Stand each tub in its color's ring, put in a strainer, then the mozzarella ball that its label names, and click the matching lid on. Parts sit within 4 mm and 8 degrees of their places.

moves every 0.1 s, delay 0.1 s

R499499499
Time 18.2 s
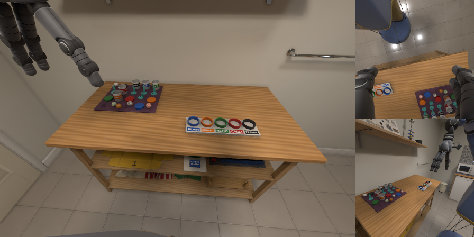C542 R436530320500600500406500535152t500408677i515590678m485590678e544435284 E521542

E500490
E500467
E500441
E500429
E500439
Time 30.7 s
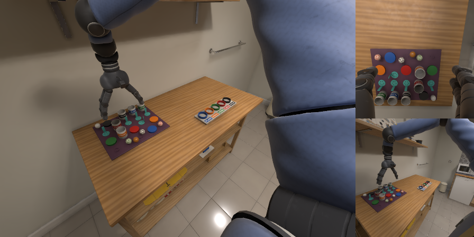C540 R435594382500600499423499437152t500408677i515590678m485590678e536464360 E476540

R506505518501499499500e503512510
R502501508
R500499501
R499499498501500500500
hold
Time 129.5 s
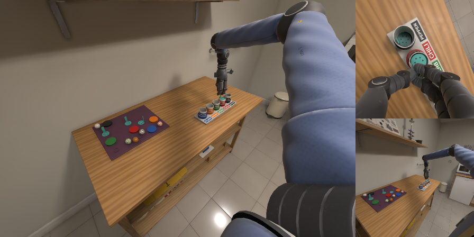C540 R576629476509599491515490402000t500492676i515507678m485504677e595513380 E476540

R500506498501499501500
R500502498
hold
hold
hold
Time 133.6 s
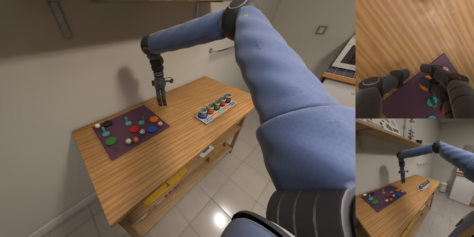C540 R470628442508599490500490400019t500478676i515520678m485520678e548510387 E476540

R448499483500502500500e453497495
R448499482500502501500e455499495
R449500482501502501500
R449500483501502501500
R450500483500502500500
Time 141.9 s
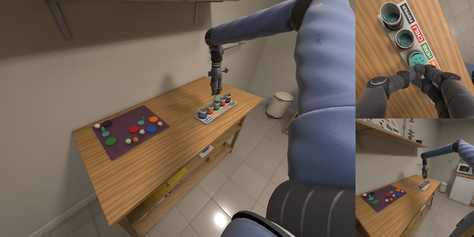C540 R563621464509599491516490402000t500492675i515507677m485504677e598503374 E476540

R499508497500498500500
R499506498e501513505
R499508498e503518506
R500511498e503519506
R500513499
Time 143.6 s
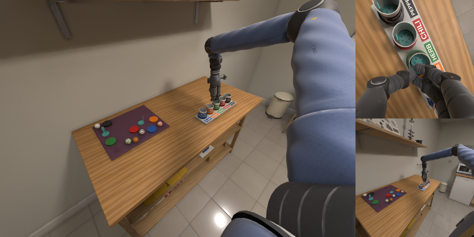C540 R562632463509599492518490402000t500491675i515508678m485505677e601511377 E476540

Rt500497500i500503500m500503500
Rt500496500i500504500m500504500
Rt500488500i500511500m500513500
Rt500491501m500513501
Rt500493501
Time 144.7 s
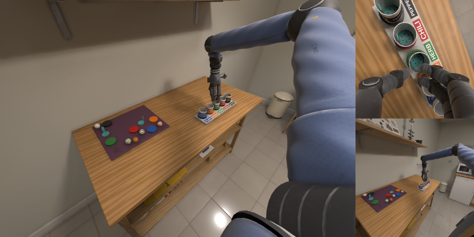C540 R561630463509599492517490402019t500478676i515520678m485520678e601510376 E476540

R462487487500519500500
R453492484500523500500
R451498483500525500500e483506509
R451499483500525500500
R450500483500526500500
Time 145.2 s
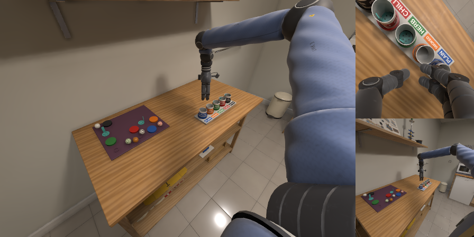C540 R540626456505599489479491403019t500478676i515520678m485520678e595510379 E476540

R450500483500525500500
R450501483500526501500e484510509
R450500483500526501500
R450500482500525501500e483508508
R450500483500525501500e479500506
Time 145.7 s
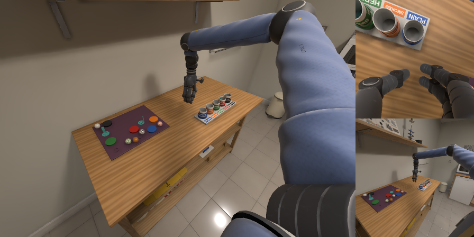C540 R514626448500599488437491423019t500478676i515520678m485520678e587514383 E476540

R450500483500525501500e479500506
R450499483500526500500e480506507
R451501482500526500500e482512508
R450501483501526501500e481512508
R450500483501526501500
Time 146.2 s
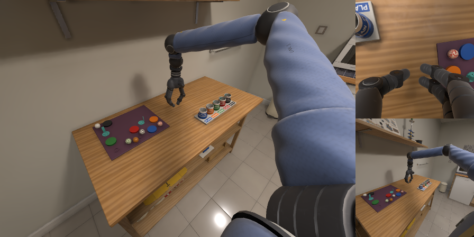C540 R488627439495599489409491459019t500478676i515520678m485520678e577515386 E476540

R450500482500525501500
R451500482500525501500
R450500483500525501500e474511507
R449501483501526500500e470509506
R450503482501525500500e469512506
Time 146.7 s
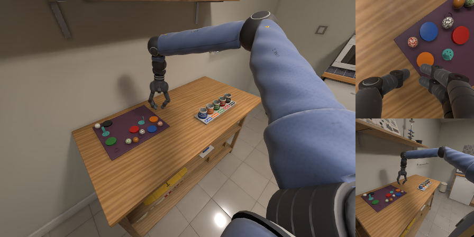C540 R462628431490599493401491504019t500478676i515520678m485520678e563520389 E476540

R456506484500523501500e473515506
R463509486500520501500
R475510491500514501500
R485511494500508500500
R494506497
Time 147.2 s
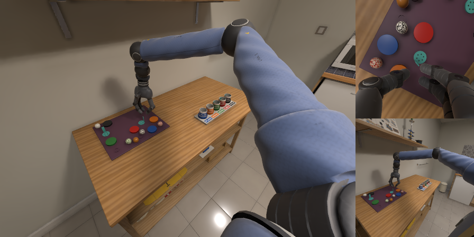C540 R444633425489599496407491537019t500478676i515520678m485520678e553525391 E476540

hold
R500499498501500501500
hold
hold
hold
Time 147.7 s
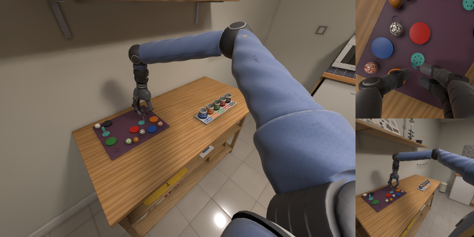C540 R442635424488599497409490539019t500478676i515520678m485520678e552527392 E476540

hold
hold
R500498500
hold
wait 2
R499506497t500505500i500496500m500496500
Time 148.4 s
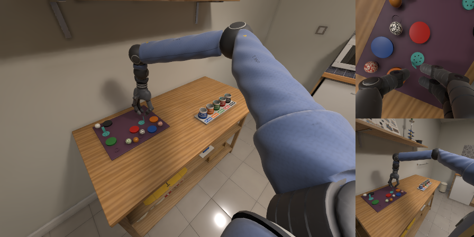C540 R442634425488599497409490539019t500478676i515520678m485520678e552527392 E476540

R498513496
R499515497t500505500m500496500
R500512499t500505500i500496500m500496500
R500507499t500505500m500496500
R500502498t500505500i500496500m500496500
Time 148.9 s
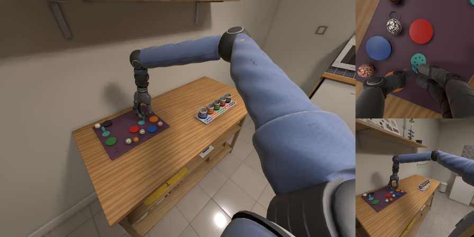C540 R442641424488599497409490539007t500485676i515515678m485515678e552530392 E476540

Rt500505500i500496500m500496500
Rt500504500i500496500m500496500
Rt500503500i500496500m500496500
Ri500496500m500496500
Ri500501500m500501500
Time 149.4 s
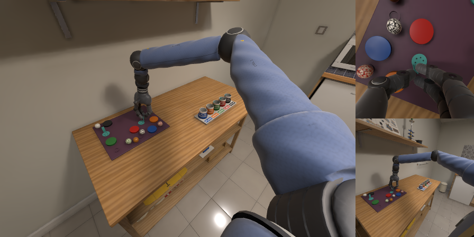C540 R442641424488599497409490539000t500491677i515510678m485509678e552531393 E476540

R499498499t500504498i500498499m500499499
R499494499t500507497i500496498m500496498
R499489499t500509496i500493497m500494497
R500481498t500507497e499489498
R500474498i500493497m500495498e498484497
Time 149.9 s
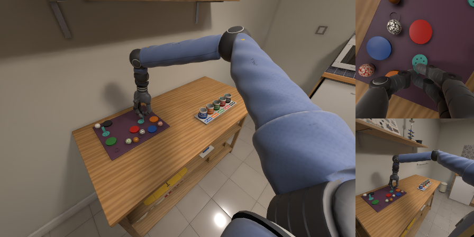C540 R442637424488599497409490539000t500494676i515510677m485507677e552528392 E476540

R499470499e497478495
R499473499e495475494
R500483499e495483496
R500492499e497495499
Re498503501
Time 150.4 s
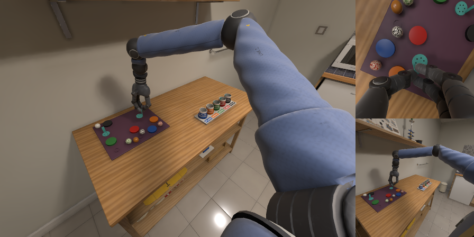C540 R442627424488599497408490539000t500494676i515510677m485506677e552519390 E476540

hold
R501498499500499500500
R505492499500496500500
R513485502500492500500
R526483506500485500500i500493497
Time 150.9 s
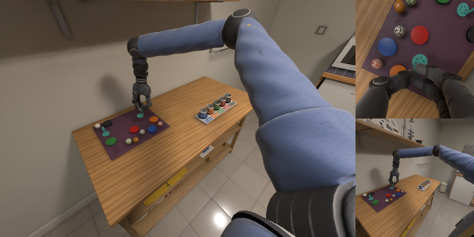C540 R443626424488599497407490535000t500494676i515510677m485506677e553518389 E476540

R538486509500478500500e523488495
R546491511499473500500e526488494
R549493512499471500500e525489494
R550495513500471499500e524491494
R550495512500471499500e522490493
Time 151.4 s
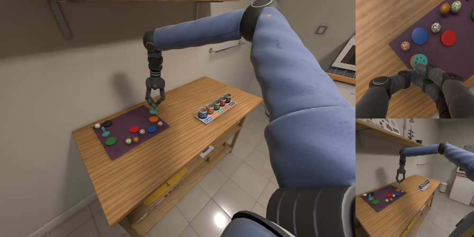C540 R465621430490599492401490492000t500494676i515510677m485506677e566511386 E476540

R549495511500472499500e519490493
R550494512500471499500e518490493
R549495512500471499500e516491493
R549496512500471499500e514491493
R549495512500471499500e513490493
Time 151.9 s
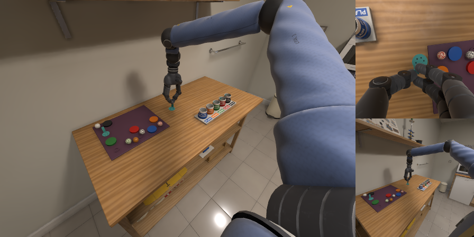C540 R494619438496599488421490439000t500494676i515510677m485506677e580504381 E476540

R548495511500471499500e511490493
R549495512500471499500e511491493
R549496512500471499500e511492493
R550495512500471499500e510491493
R549495511500471499500e510492493
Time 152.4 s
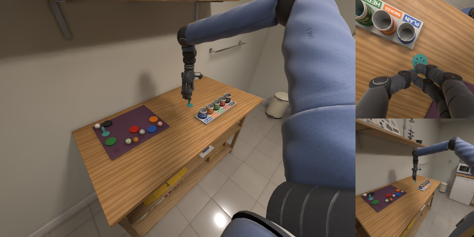C540 R518618444502599488458490410000t500494676i515510677m485506677e587499377 E476540

R550496511500471499500
R549497511500471500500e518505496
R545501510500473500500e517509498
R538505509500477499500
R525508506500484499500
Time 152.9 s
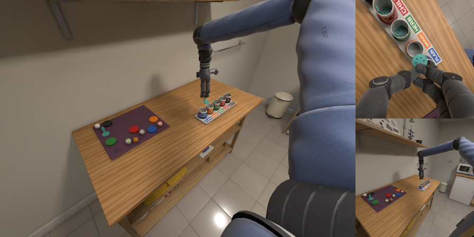C540 R543618451507599490506490401000t500494676i515510677m485506677e596498373 E476540

R514509502501491499500e506512503
R505506500e505512504
hold
hold
hold
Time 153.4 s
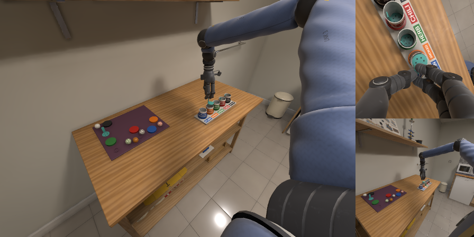C540 R548622452509599492518490402000t500494676i515510677m485506677e600500373 E476540

R499502498500501500500
R499506497500502500500
R499508497500502500500i500492497
R499507498
R499508499
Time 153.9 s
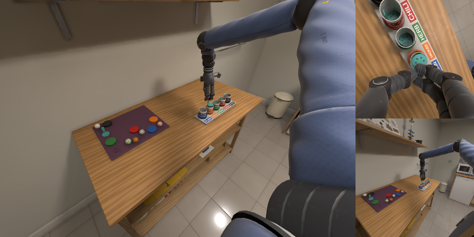C540 R548625452509599491516490402000t500494676i515509677m485506677e600502373 E476540

R499510499i500493497
R499512498e501516506
R500513498e504522507
R501510498e503519506
R500507499
